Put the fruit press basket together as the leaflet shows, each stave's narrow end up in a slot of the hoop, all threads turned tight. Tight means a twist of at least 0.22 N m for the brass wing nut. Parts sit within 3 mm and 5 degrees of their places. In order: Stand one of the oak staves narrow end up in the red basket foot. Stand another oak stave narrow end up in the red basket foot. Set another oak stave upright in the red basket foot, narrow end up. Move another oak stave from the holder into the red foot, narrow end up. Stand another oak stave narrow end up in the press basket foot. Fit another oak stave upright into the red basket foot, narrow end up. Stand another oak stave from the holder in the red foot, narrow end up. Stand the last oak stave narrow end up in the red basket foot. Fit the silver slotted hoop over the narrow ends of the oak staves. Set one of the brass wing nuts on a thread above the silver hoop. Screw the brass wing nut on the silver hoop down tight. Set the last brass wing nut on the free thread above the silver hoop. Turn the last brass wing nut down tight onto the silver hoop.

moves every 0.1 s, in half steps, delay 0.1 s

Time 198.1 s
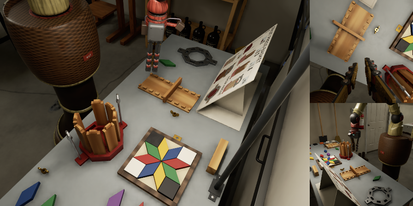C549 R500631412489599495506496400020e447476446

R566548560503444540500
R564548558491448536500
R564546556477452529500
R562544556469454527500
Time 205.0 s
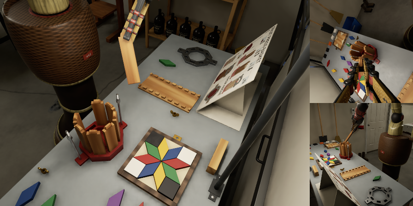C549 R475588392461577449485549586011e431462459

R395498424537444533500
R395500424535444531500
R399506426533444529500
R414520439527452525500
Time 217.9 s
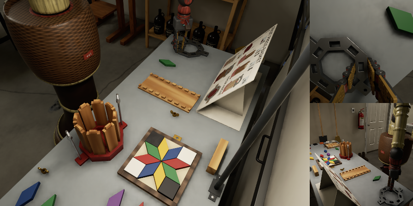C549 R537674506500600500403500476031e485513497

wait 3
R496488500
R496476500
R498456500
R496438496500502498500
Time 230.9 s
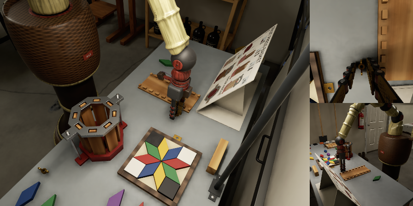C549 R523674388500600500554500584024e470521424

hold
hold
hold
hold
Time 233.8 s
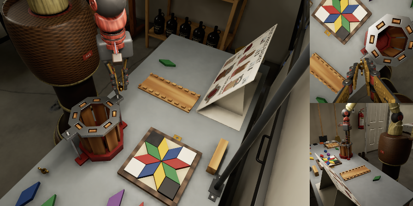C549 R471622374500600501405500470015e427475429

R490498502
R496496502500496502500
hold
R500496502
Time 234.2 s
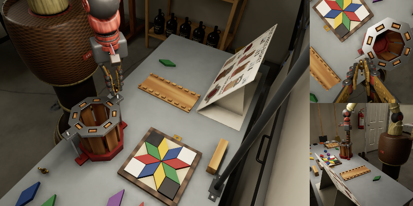C549 R468623373500600501408500461015e426475428

hold
Re508494488
R500496504
R500496506
hold
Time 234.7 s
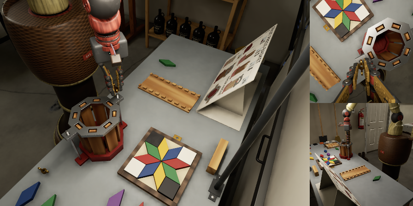C549 R469623373499600501408500460015e426475429

hold
hold
R500498502
R500500502500500498500
R500504500
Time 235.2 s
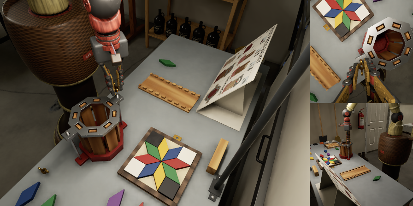C549 R469623374499600501408500460015e426475429

R500508500
R500510500
R500512500
R500514502
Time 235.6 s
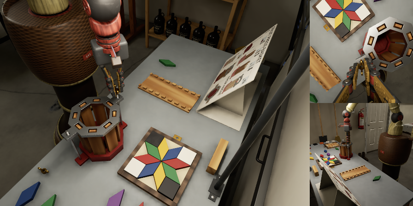C549 R469625373500600501408500460015e427476427

R500514502
R500514502
R498512502
R498508502
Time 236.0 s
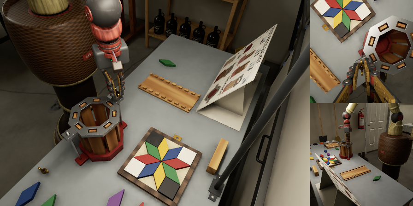C549 R469629373500600501408500460015e428478426

R500504502500506500500
R500500502498530500500
R500500502498560500500
R500500502500588500500
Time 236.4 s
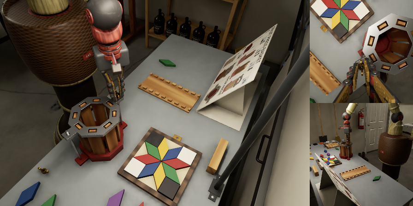C549 R469630373500600501405500468014e429478425

R500500502500604500500
R500500502500614500500
R498500502500616500500
R498500502500616500500
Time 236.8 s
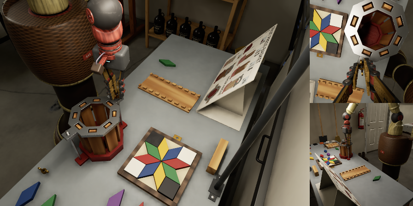C549 R469630373500600500411500546014e429478425

R498500502500616500500
R498500502500616500500
R498500502500616500500
R498500502500616500500
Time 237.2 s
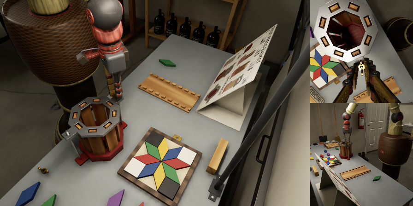C549 R469630373500600500472500596014e429479425

R498500502500616500500
R498500502500616500500
R498500504500616500500
R498498504502616500500
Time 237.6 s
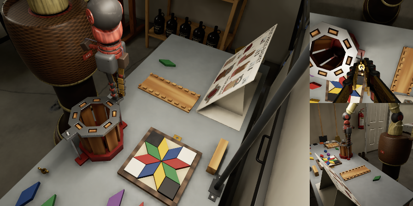C549 R469630373499600500551500586014e429479425

R498498504502616500500
R498498504500616502500
R498498504500614502500
R500498504500614500500
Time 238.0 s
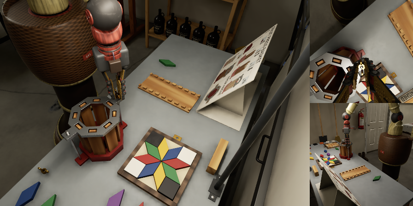C549 R469630373499600501595500530014e429479425

R500498504500614500500
R500498504500616500500
R500498504500616500500
R500498504500614500500
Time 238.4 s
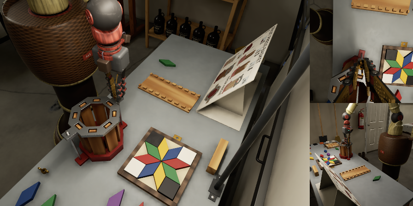C549 R469630373500600501581501442014e428479425

R500498504500614500500
R500498504500614500500
R500498504502614500500
R500498502502614500500
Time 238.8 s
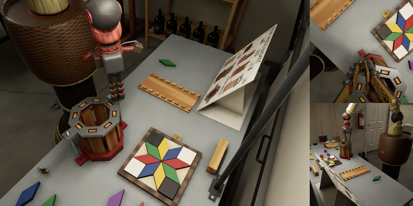C549 R469630373500600501514501401014e428479426

R500498502500612500500
R500498502500600502500
R500498502500580500534
R500498502500546500500
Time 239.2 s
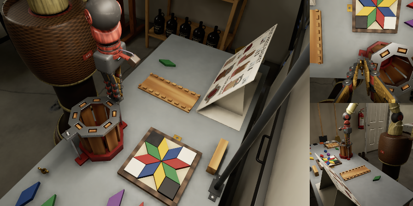C549 R469630373500600501442501418014e428479426

hold
R500498502500502500500
hold
hold
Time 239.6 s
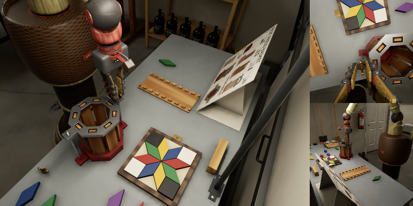C549 R469630373500600501432501427025e428479426

hold
hold
hold
hold
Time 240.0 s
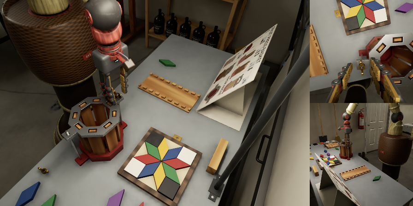C549 R469630373501600501432501427049e428479426

R498496504500470500500
R498496504500438500500
R498496504500410500500
R498496502500396498500
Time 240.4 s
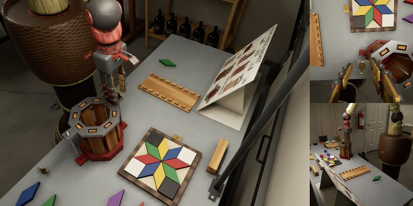C549 R469630373500600501464501407049e428479426

R498496504498388498500
R498496504498384498500
R498498504498384500500
R498498502500384500500
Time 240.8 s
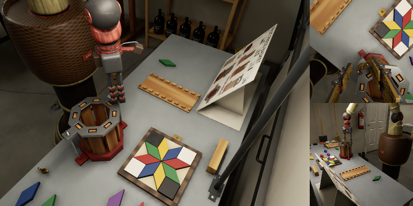C549 R469630374501600501544500410049e428479426

R496498502500386500500
R496496502500386500500
R496496502498384498500
R498496502498384498500
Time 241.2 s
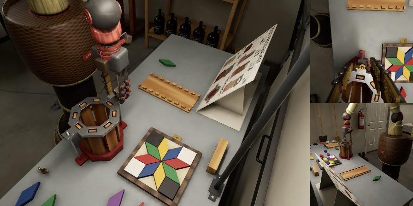C549 R469630374500600501592500461049e428479426

R498496502500386500500
R500496500500386500500
R500496500500384500500
R498498500498384498500
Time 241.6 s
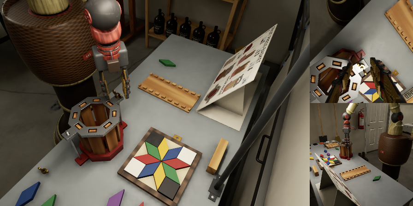C549 R469630373500600501586499551049e428479426

R498496502498386498500
R498496502498386498500
R500496502498384500500
R500496500498384500500
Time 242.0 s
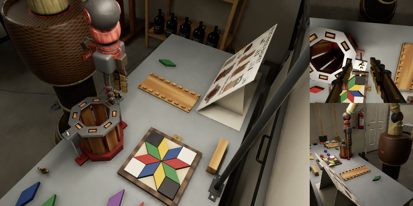C549 R468630373500600501521499598049e427479426

R500496502500386500500
R500496502500386500500
R500498502500384498500
R500496502498384498500
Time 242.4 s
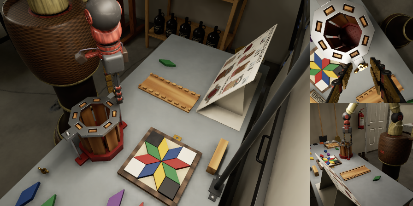C549 R469630373500600501442499581049e427480426

R500496502498386498500
R500496504498386498500
R500496504500384500500
R498496504498388500464
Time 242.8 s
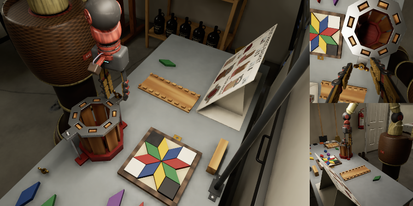C549 R469630373500600501401500512049e427480426

R498498504498402500500
R498498504500420498500
R500496504500452500500
R500496502
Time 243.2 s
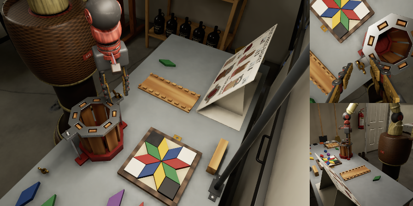C549 R469630373501600501409501459044e427480427

R500496502500498500500
R498498502500506500500
R498498502500528500500
R500496502500556500500
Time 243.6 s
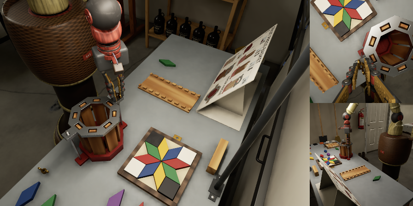C549 R469630373500600501407500463016e427480427

R500496502500584500500
R500496500500600500500
R498496500500606500500
R498496500500608500500
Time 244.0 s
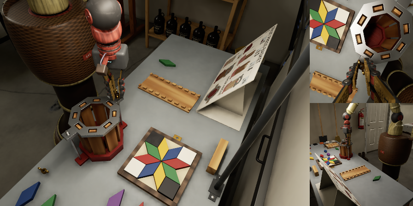C549 R469630373501600501404500528016e427480427

R498496502502608502500
R498496502502608502500
R496496502502608500500
R496496502500608500500
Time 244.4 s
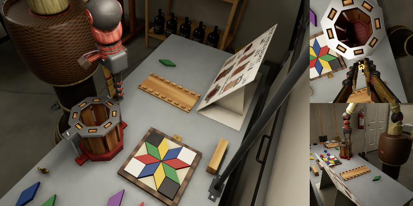C549 R469630373500600501443499582015e427480427

R496496504500608502500
R496496504502608502500
R496498504502608500500
R496498504502608500500
